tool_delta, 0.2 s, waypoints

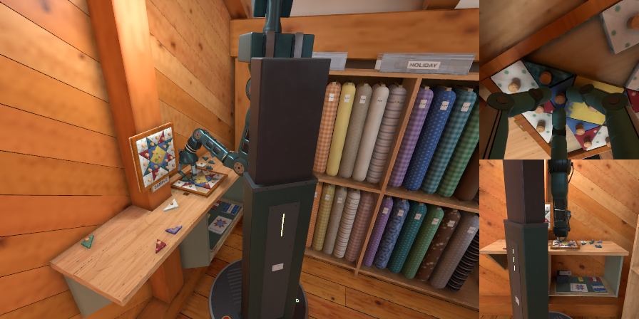R -253 596 1047, 0 100 0, 99 0 15, 23, tips 0 -19 152, 17 10 152, -17 10 152. Base. Camera 635, 0 42 91, 100 -1 0

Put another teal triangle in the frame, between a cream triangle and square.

R504502483500500501513t500493500i506504500m495502501 B500500500
